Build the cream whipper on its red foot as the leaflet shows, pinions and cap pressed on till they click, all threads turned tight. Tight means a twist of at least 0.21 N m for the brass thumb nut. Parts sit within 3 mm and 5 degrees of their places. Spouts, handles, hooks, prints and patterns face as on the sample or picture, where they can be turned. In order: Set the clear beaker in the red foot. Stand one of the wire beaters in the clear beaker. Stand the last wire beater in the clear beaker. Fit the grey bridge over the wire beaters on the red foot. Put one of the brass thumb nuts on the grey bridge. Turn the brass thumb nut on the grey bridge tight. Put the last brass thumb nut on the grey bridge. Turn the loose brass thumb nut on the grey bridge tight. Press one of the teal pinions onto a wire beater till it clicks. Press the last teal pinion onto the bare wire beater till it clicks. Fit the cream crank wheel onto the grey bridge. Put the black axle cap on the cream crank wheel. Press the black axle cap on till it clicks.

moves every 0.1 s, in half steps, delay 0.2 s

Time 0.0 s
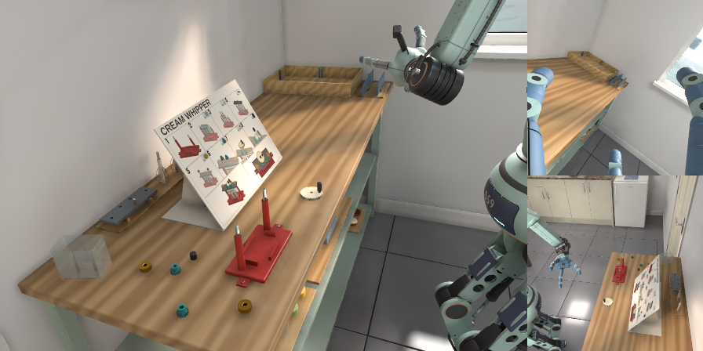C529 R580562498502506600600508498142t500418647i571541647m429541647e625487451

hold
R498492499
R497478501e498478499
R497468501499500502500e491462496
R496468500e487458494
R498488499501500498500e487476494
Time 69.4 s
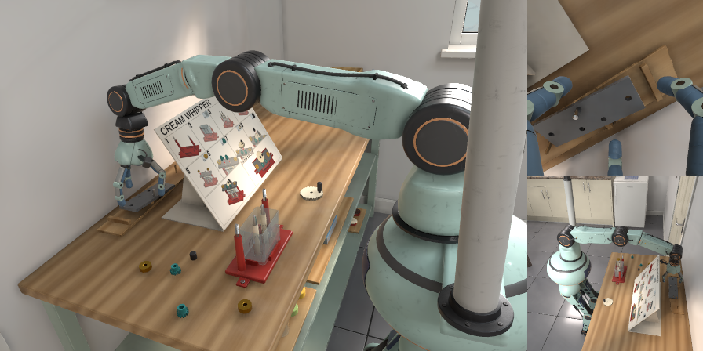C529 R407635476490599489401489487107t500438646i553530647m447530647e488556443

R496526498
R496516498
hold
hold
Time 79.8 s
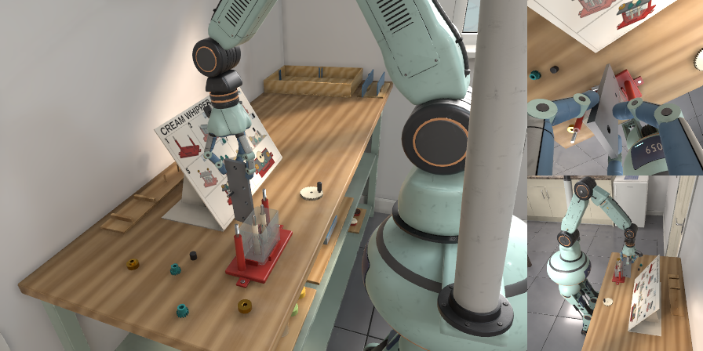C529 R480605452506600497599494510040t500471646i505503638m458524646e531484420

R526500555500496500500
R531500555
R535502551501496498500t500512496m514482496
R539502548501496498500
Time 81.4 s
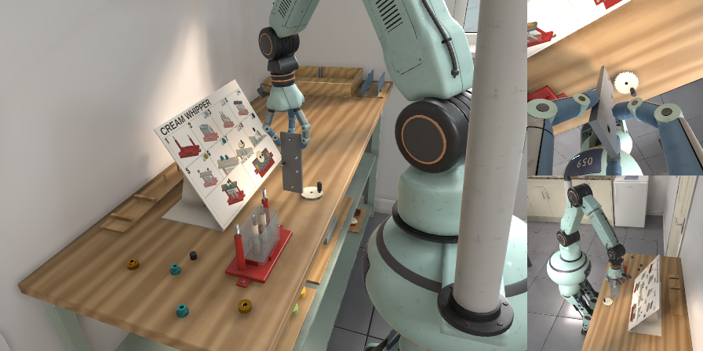C529 R513608491506600498598494520041t500470646i505503638m456523646e541486437

R509498509
hold
hold
R500500500
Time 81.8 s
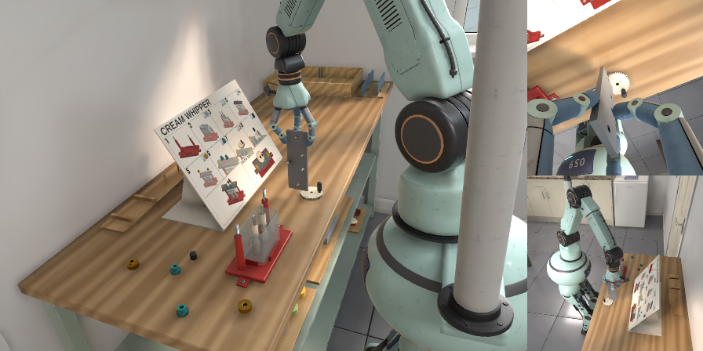C529 R515608493506600498598494521041t500470646i505503638m456523646e541486438

hold
R500504500
R498508499
R499510497
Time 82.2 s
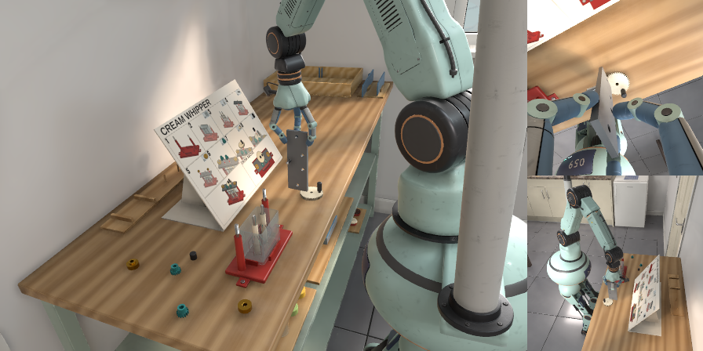C529 R515608493506600498598494521041t500470646i505503638m456523646e541486439

R501510498
R500510500
R500510500
R500506500
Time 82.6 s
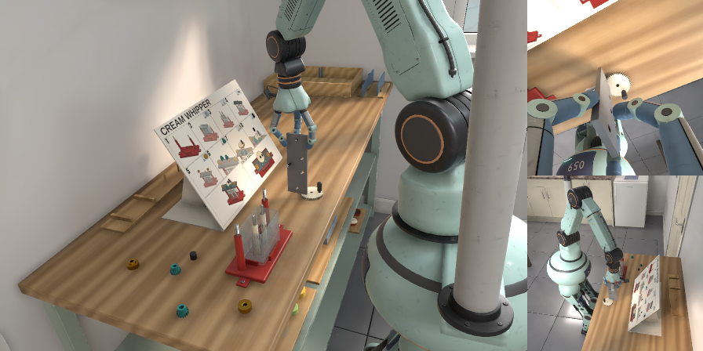C529 R515611493506600498598494521041t500470646i505503638m456523646e540487440

hold
hold
R506500514500498500500
R511500528498498499500
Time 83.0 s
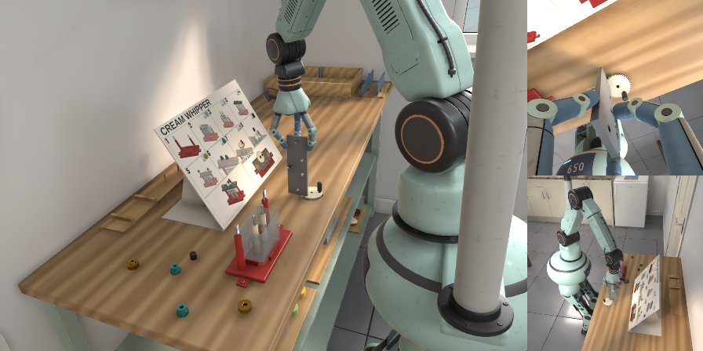C529 R515611493506600498598494521041t500470646i505503638m456523646e540488440

R515502534
R516504537498498499500
R516508537498498499500
R516510537496498500500
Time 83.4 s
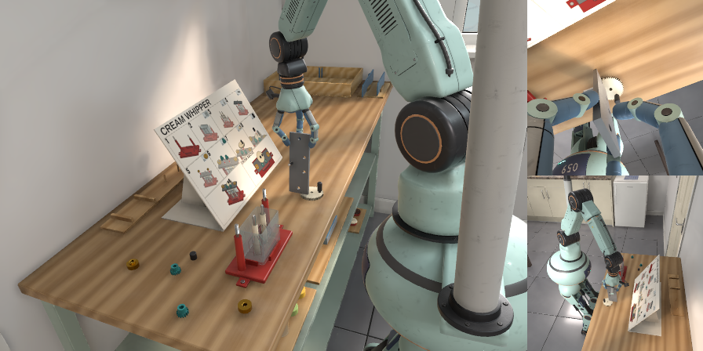C529 R518612500507600497597494522041t500470646i505503638m456523646e541490445

R516514537493498501500
R516518537492498503500m516485496
R515518534491498505500
R514520531489498504500
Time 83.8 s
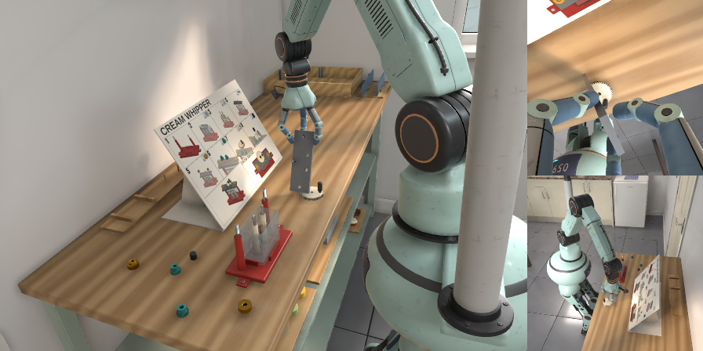C529 R521615508506600492597496524041t500471646i505503638m456523646e541495452

R514524531489500504500
R514526531488500505500
R513526529488498505500
R513528529488498505500
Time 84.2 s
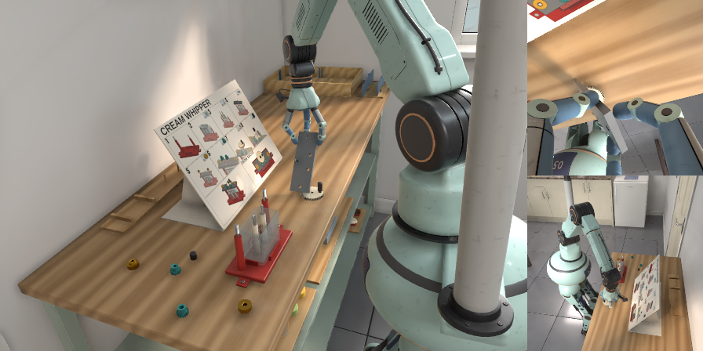C529 R524619514502599483597502525041t500470646i505503638m456523646e543502461

R512530526488498505500
R511532523488500505500
R509532522487500505500
R509534522486498506500
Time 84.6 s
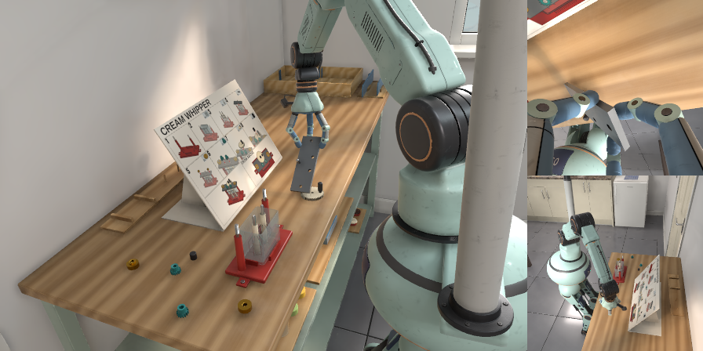C529 R527626520498597474596508525041t500470646i505503638m456523646e544512470

R508536520488498507500
R507536517488500507500
R506538514486500506500t500512496i499498499m516486496
R506538514486500506500
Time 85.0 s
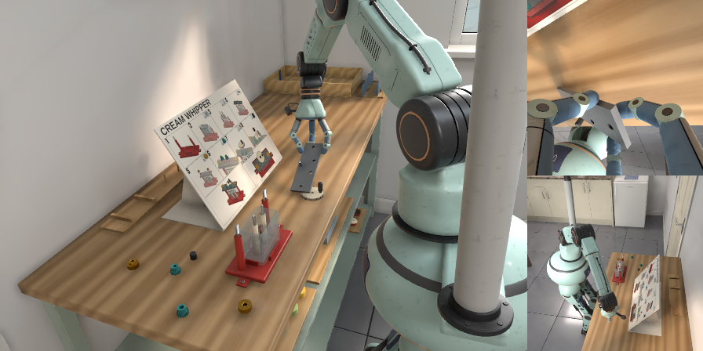C529 R528633524494593464595516525042t500471646i507504639m456523646e546523478

R507540512485500508500
R504540511485500508500
R503536508488498507500i497497497m515487497
R502530505491500505500
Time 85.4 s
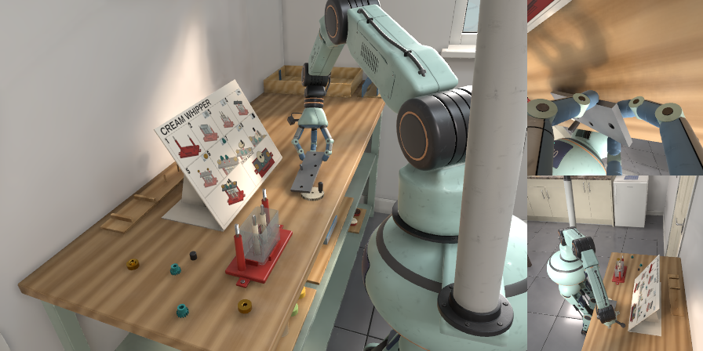C529 R529642526489587453594524523042t500470646i508504640m457523646e549538485

R501516503495500502500i496495496
hold
R500500500
hold
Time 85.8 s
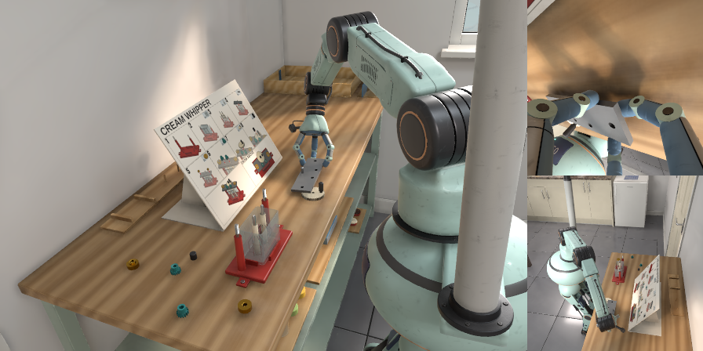C529 R530646527487585448594528522043t500470646i508504640m457524646e550546487

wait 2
Rt501511496i495494495m515487497
hold
R500504500
R500508500
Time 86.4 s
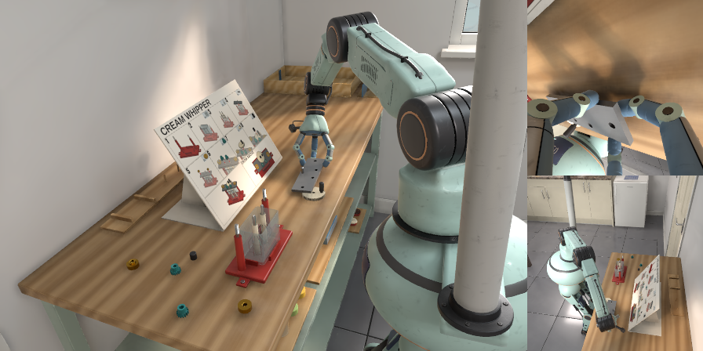C529 R530646527487585448594528522042t500470646i508503640m457524646e550545487

R500510500
R500510500
R500508500t501512496i494494494m515488497
hold
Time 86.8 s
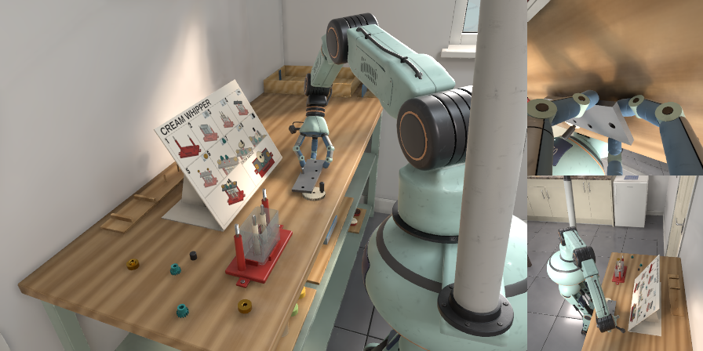C529 R530647527487585448594528522042t500470646i508503640m457524646e550547488

hold
R500502500505500498500t501510497i496496495m512490498
R501500498508500497500t500504499i498498498m505496500
R499496497515500496500t500499500i501501500m499500500
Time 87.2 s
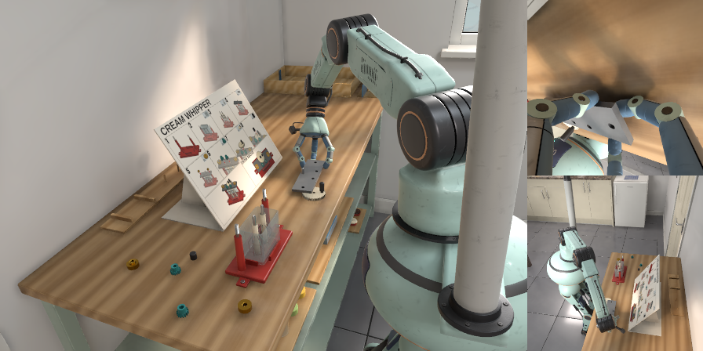C529 R530647527487585449594527522042t500470646i507502639m457524646e549546487

R498492499523500494500t500497500i502501500m498501500
R498488499530500493500t500495500i504502500m496502500
R500486500533500492500t500483500i525515504m488506500
R499484497533498492500t500473500i546528504m478512500
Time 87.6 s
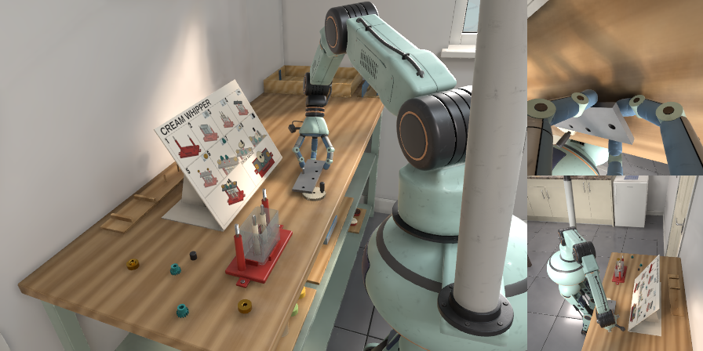C529 R530647527491591461595521525047t500468646i510504640m456526646e547534483

R499482497531498491500t500478500i550531500m485509500
R499480497530500493500t500488500i525516501m495503500
R497476496528500493500i504503501m505498500
R497476496523500494500i494497502m507496500
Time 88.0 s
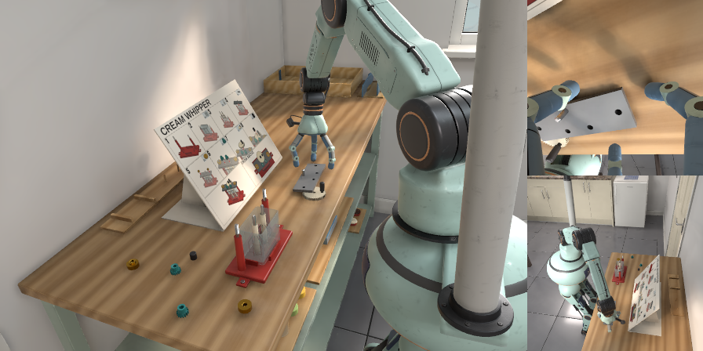C529 R530644527497599484595508529113t500442646i555531645m437536647e545520476

R499480497518500495500m508495500
R500488500
R500496500503500499500m504498500
hold
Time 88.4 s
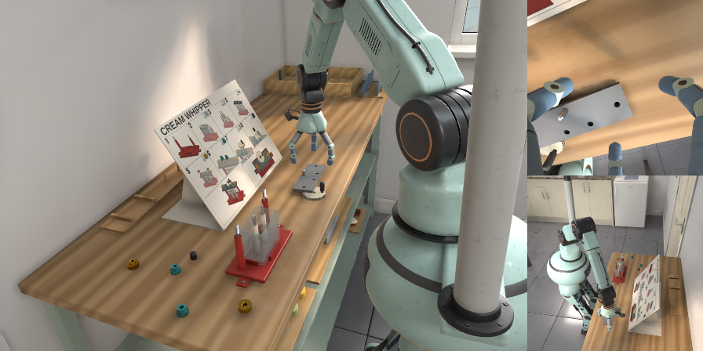C529 R530639527500600500595500530106t500441646i553530646m445531646e543512470

R500500500
R498498499t500499500
R498496490500496500500t500503500i493496500m507496500
R494492479498490499500t500499500i499499500m501499500
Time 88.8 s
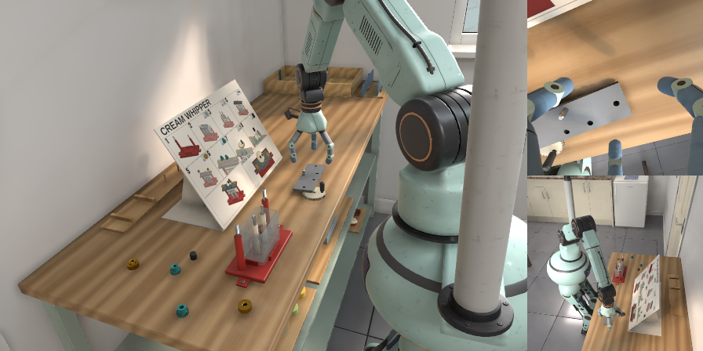C529 R530639527501600500595499530105t500440646i553530646m448530646e543512470

R494490475498482499500t500507500i490495500m509495500
R494490475497474501500t500499500i502501500m498501500
R493492474496470500500t500499500m497502500
R492492471496466500500
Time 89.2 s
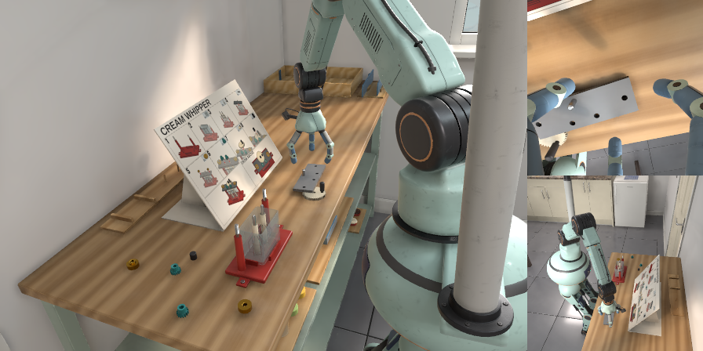C529 R529637522501600499591500542093t500444647i546527647m454527647e543509467

R493494470497466501500
R494496471497466501500
R493496472496466500500
R493496472496466500500
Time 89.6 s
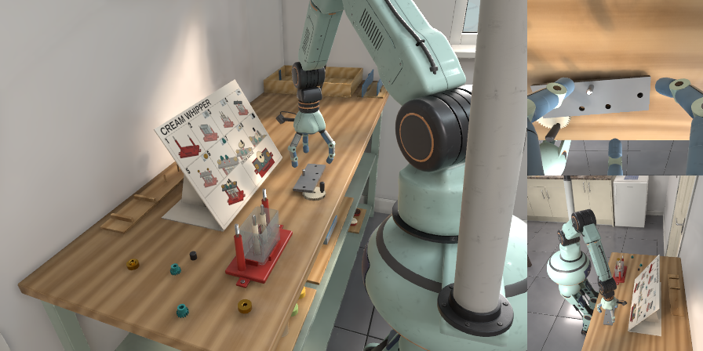C529 R527636516501600497577501564101t500441647i551529647m449529647e542506464

R493496470496464500500
R493498470496466503500
R493498470496466503500
R493498472495468502500
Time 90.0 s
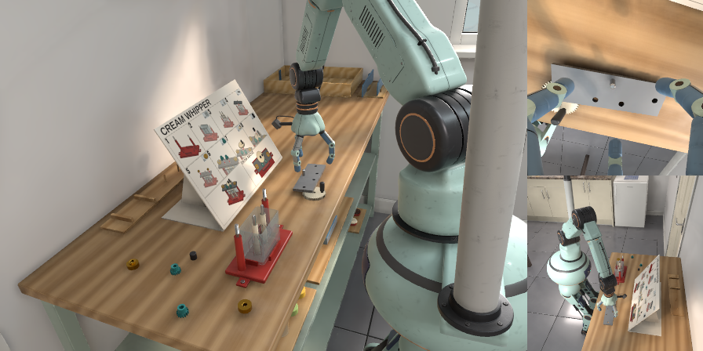C529 R525635509501600494558504582101t500441647i551529647m449529647e541504462

R493500472495470502500
R493500474497474501500
R494498475497482501500
R495498478497488501500
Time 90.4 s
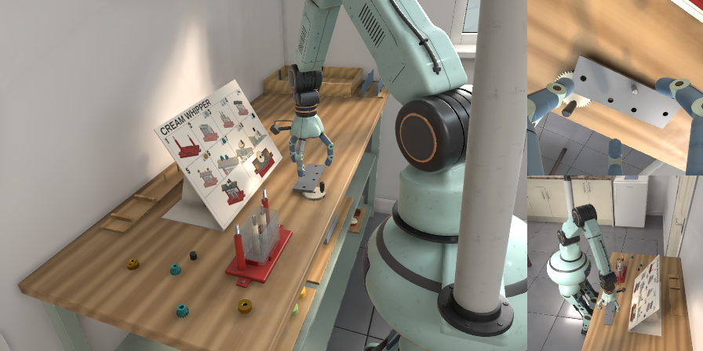C529 R524635503501600492538507592101t500441647i551529647m449529647e539502460

R498500486
R498500495500498500500
R500500500
hold
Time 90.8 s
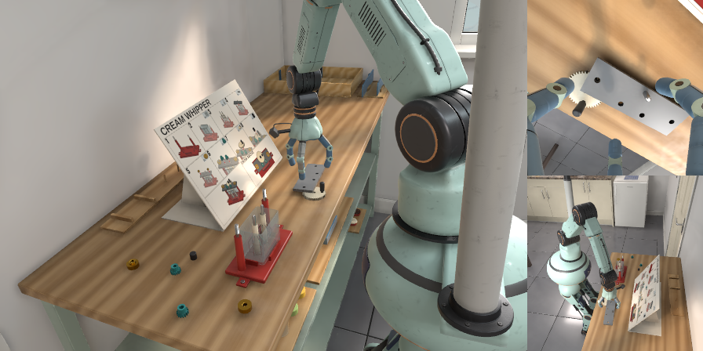C529 R523634500501600491532508594101t500441647i551529647m449529647e539501458

R500502500
R497514501
R494528499502500501500
R495538497
R495542497502500501500
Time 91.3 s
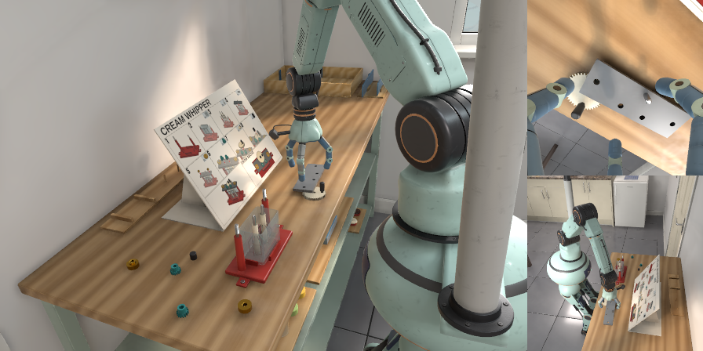C529 R523637500501600492532507594101t500441647i551529646m449529647e538503460

R496538498
R499530497
R501518498
hold
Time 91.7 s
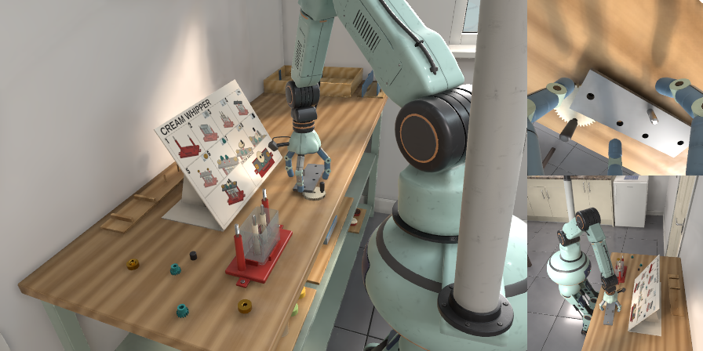C529 R522646499501600492532507594101t500441647i551529646m449529647e536508463

hold
hold
Rt500513500i489494500m510494500
hold
Rt500511500i489494500m510494500
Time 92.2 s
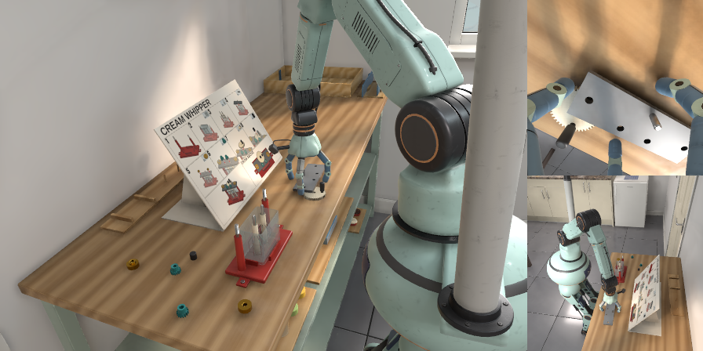C529 R522646499501600493532507594101t500442647i550529647m449529647e536508464

Rt500493500i490494500m510494500
Ri490494500m510494500
Ri490494500m499500500
Rt500500499i499500500m501500500
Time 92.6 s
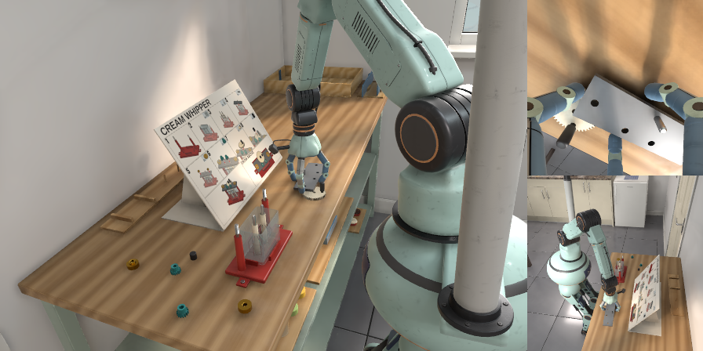C529 R522646499501600493532507594076t500449647i537521647m462522647e536508464

Rt500509500i492496498m509496498
Rt500516499i485492495m519490495
Rt500518498i480489492m524488492
Ri479490493m522489493
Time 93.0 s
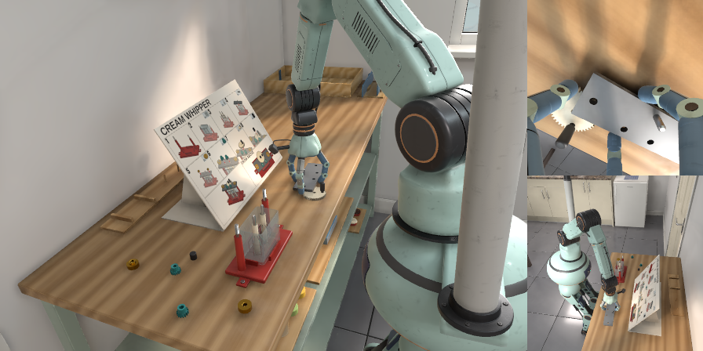C529 R522646499501600493532507594071t500450647i533518647m463520647e536508464

Rt500512498i479491493
Rm522491494
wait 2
R500488500
R497476501503500499500
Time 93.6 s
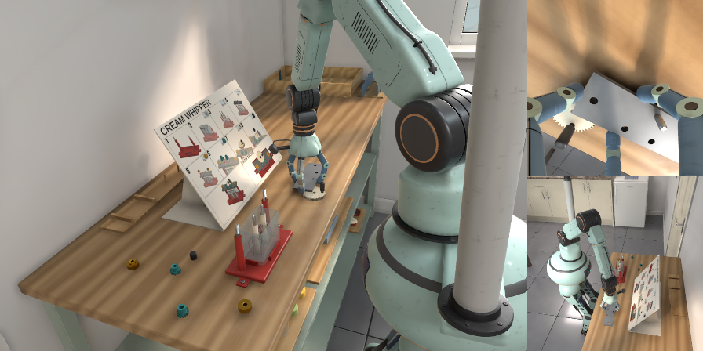C529 R522646499501600492532507594067t500453646i533517646m465518646e536508464

R497466501
R497460501504500500500
R497464501m522493493
R497472501
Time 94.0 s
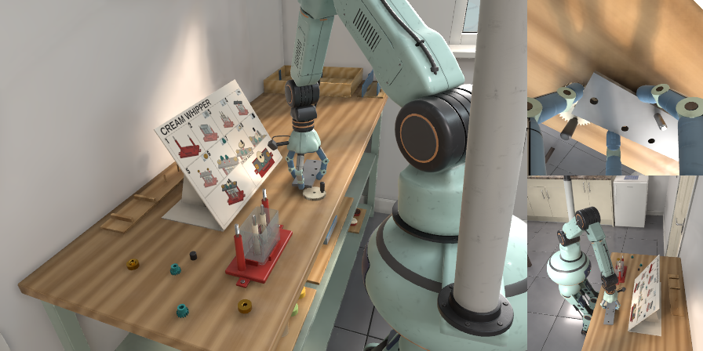C529 R522641499501600494532505595066t500453646i533517646m465518646e537504460

hold
R500496500
Ri478492492m522492493
R500498500
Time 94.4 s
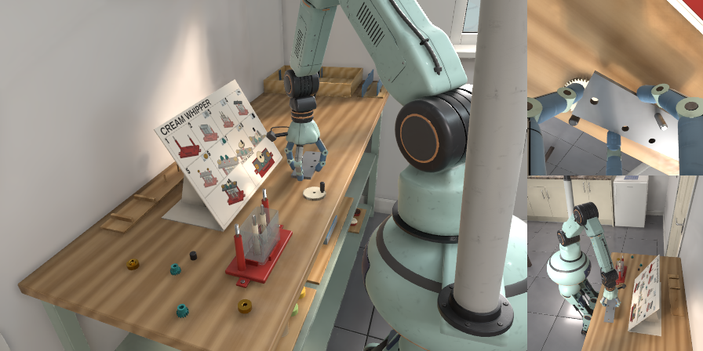C529 R521636500501600495532505595066t500453646i533517646m465518646e537501458

R498498499
R493490488
R486480473m523493493
R480468455
R472460439
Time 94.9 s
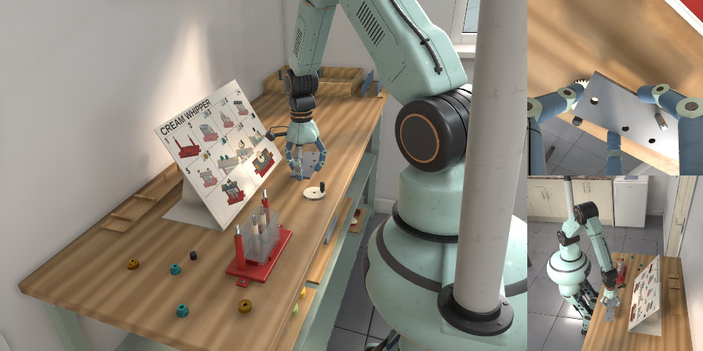C529 R520634497501600495532505595066t500454646i533517646m465518646e537500456

R465454430503502499500
R464452424503504499500i477492492
R463452420
R462452419500502500500
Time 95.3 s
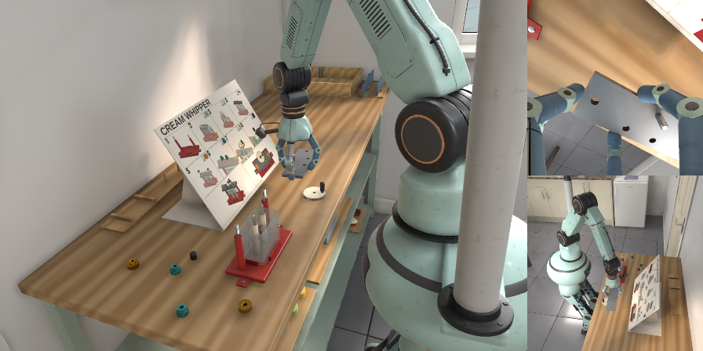C529 R513625482501600496534503594066t500454646i534517646m465519646e536491443

R461456421502502501500
R460458418502502501500
R461462416500502500500i476493492m523493493
R460466414500504500500
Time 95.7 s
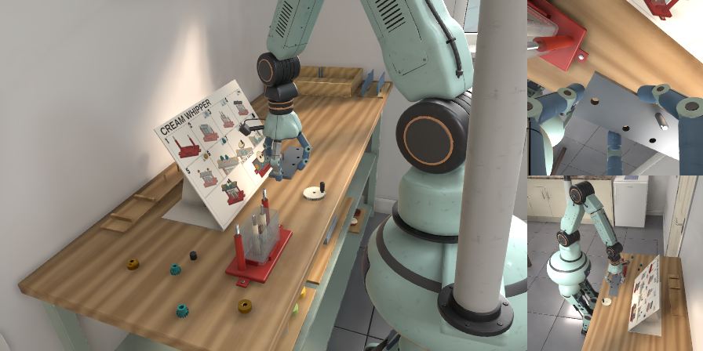C529 R504616465501600498535501594066t500454646i534517646m465519646e538483428

R459472415
R458480413500502500500
R456492412
R456502412502502501500i477493493
